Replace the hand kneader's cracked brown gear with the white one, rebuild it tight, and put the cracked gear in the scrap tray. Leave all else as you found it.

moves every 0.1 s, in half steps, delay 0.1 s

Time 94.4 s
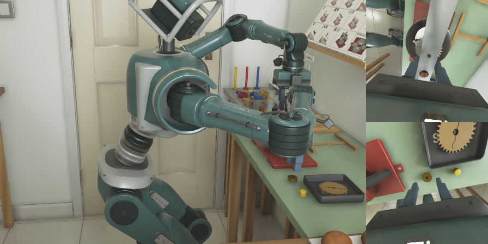C519 R587635534500600500513500401046e561582463 L592604582500600499599500513039e555546648

L500508500
L500506500
L500504500
L500502500
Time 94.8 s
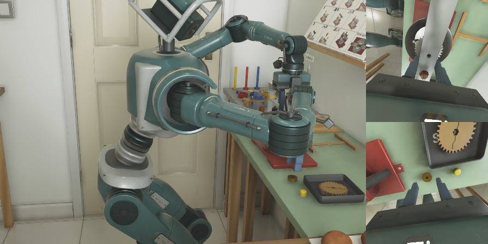C519 R587635534500600500513500401046e561582463 L592606582500600500599500513039e556547648

hold
hold
L500502500
L500506500
L500510500
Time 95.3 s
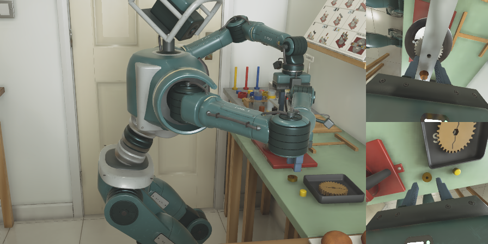C519 R587635534500600500513500401046e561582463 L592607582500600500599500513039e556547648

L500512500
L500512500
L500512500
L500514500
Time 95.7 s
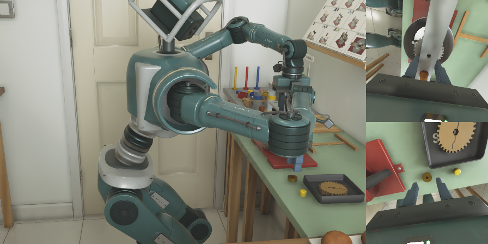C519 R587635534500600500513500401046e561582463 L592610582500600500599500513039e556548648

L500514500
L500512500
L500516500
L500518500
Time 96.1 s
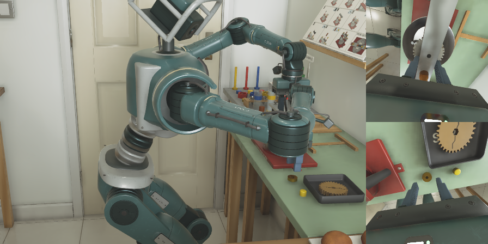C519 R587634534500600500513500401046e561581463 L592611582500600500599500513039e557549648

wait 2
L500510500
L500504500501498502500
L501502502501500502500
L499502503500502500500
L498502501500500500500
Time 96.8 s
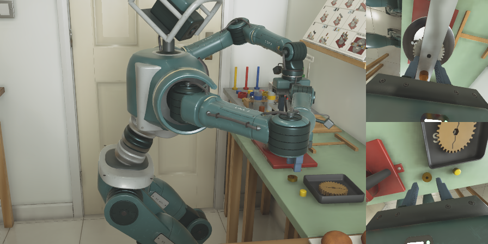C519 R587635534500600500513500401046e561582463 L592611582500600499599500513039e557549648

L498500501500498500500
L499498498
L499498498500502500500
L501498497500500500500
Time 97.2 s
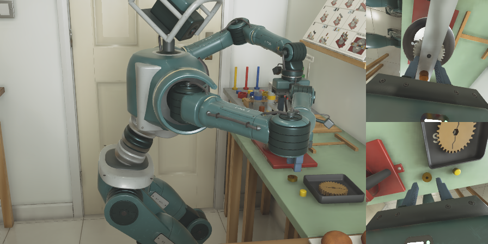C519 R587635534500600500513500401046e561582463 L591612582500600500599500513039e557549648

L501498497500498500500
L501498497500500500500
L502500499500504500500
L502500499500502500500
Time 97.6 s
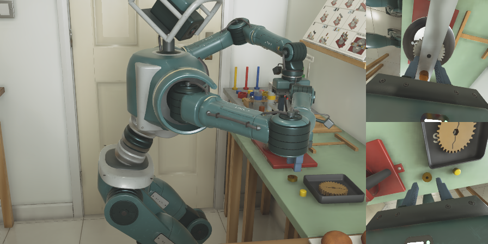C519 R587635534500600500513500401046e561581463 L592612582500600500599500513039e557549648

L500500500
L500502500
L500506500
L500508500
L500508500
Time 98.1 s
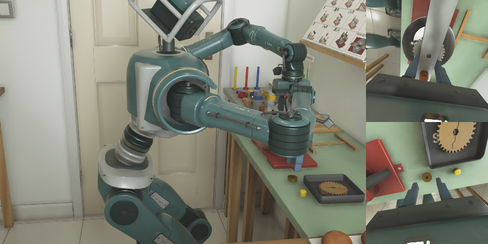C519 R587635534500600500513500401046e561582463 L592612582500600500599500512039e557549648

hold
hold
L500502500
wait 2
L500500500
L500500500500500500513
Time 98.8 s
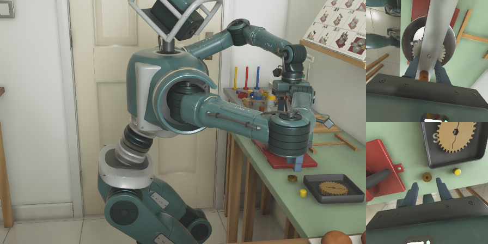C519 R587635534500600500513500401046e561582463 L592613582500600499599500512039e557550648

hold
hold
hold
L500496500
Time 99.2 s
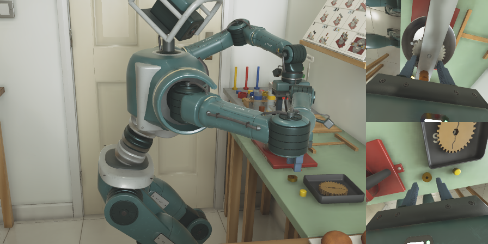C519 R587635534500600500513500401046e561582463 L592613582500600499599500512052e557550649

L500486500
L500472500
L499454503502498499500
L498442508
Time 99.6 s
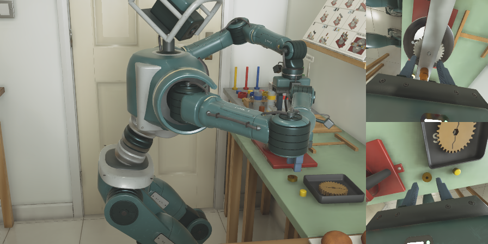C519 R587635534500600500513500401046e561582463 L592609582500600499599500512052e556549648

L495454529500492500500
L493476556501486502500e477482546
L490492585501480502500
L487498601500476500497
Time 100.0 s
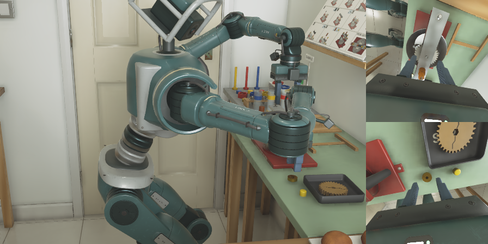C519 R587635534500600500513501401046e561581463 L590601590500600500598500520052e553544653

L487502613500472500500
L489504616501468502500
L496514612501458502500e450508575
L504526609500446500497e451512565
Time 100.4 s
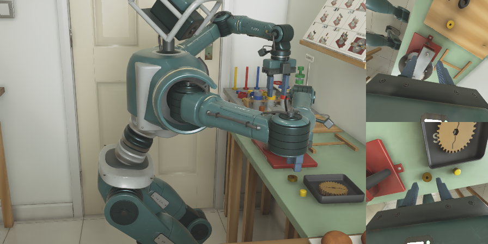C519 R587635534500600500513501401046e561581463 L588601615500600500591500542049e543545673

L510536605500434500500e457518556
L516548599501424502500
L522562576501412502500
L525576550503404501500
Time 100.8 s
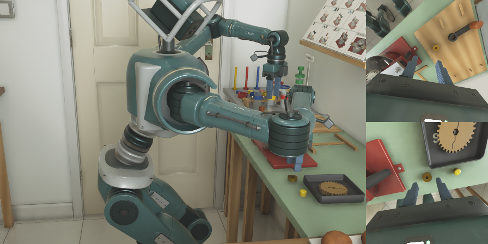C519 R587635534500600500513501401046e561581463 L590610637500600499557501582046e534549685

L524574530502414499500
L520566516502434499500e514514496
L512556507500462500500e513510494
L503548501e511514498
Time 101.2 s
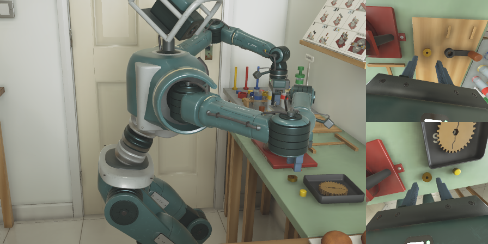C519 R587634534500600500513500401046e561581463 L595626643500600500503500600046e535554686

L500530500
L500516500502500499500
hold
hold
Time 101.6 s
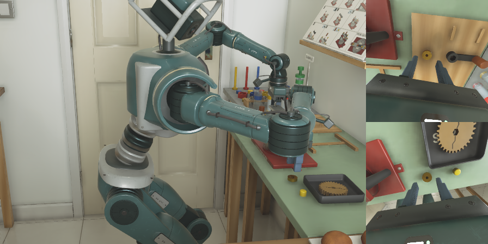C519 R587635534500600500513500401046e561581463 L595632643500600500501500600046e537556686

hold
hold
L500500500
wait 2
R500508500500500500497 L500510500500500500497
R501520502500500500494 L500522500500500500494
R501536502 L500538500
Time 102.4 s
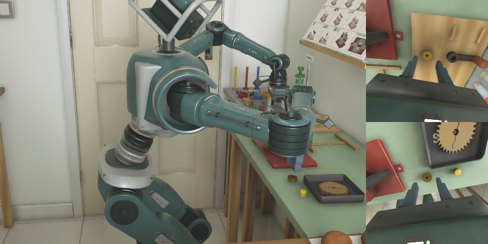C519 R587635534500600500513500401045e561582463 L595632643500600500501500600044e537556686

R500546500 L500546500
R500540500 L500540500
R502526499 L500526500
R500514500
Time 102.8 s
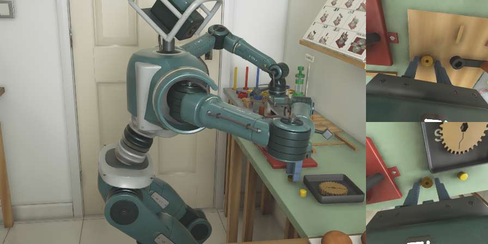C519 R587643534500600500513500401040e561585463 L595641643500600500501500600040e539560686

R500504500 L500504500
hold
R500500500499500498460 L500500500500500500460
hold
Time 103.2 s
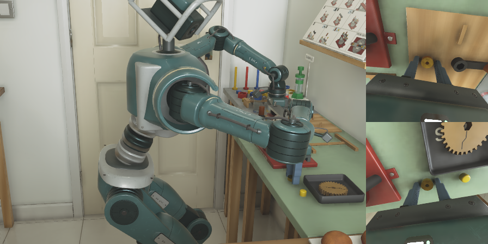C519 R587645534500600500513500401039e561586463 L595643643500600500501500600040e540561686

R500500500500500500500
hold
hold
hold
R500488500 L500488500
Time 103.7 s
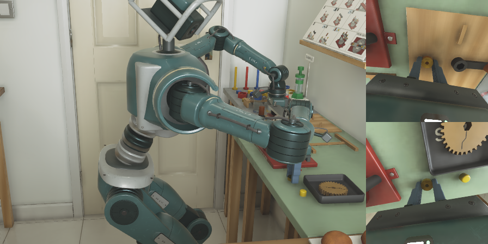C519 R587645534500600500513500401027e561586463 L595643643500600500501500600027e540561686

R500474500 L500474500500498500500
R498452501500494500500 L499450498500486500500
R499430503500488500500 L498430497498470501500
R502412506500476500500e506460506 L498410494500440500500e481452493
